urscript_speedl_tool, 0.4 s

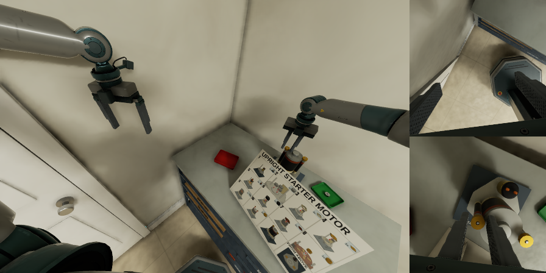R 448 546 502, 0 100 0, 82 0 -58, 32. L -274 321 399, 0 100 0, 98 0 -21, 128. Base. Camera 1611, 0 68 73, 100 0 0

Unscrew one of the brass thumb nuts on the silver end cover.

speedl(in_tool([0.000, 0.001, -0.002, 0.00, 0.01, 2.08]), a=5) # right
rq_move(191) # right
speedl(in_tool([0.000, 0.000, 0.000, 0.00, 0.00, 0.00]), a=5) # left
rq_move(0) # left
set_base([0.000, 0.000, 0.000])
